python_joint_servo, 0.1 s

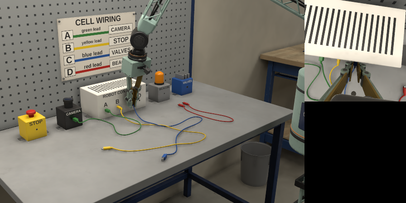R joints 57 57 94 -17 21 48, 490 -761 58, 0 -19 -98, -100 0 0, 14. Torso joints 280. Base. Camera 1589 652 711, -62 -71 -34, -75 66 0
arm.servo_j([0.988, 0.988, 1.645, -0.291, 0.363, 0.845])
arm.gripper.move(0.014)
torso.move(0.280)
base.move(0.000, 0.000, 0.000)

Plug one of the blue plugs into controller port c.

arm.servo_j([0.983, 0.984, 1.661, -0.353, 0.340, 0.911])
arm.gripper.move(0.008)
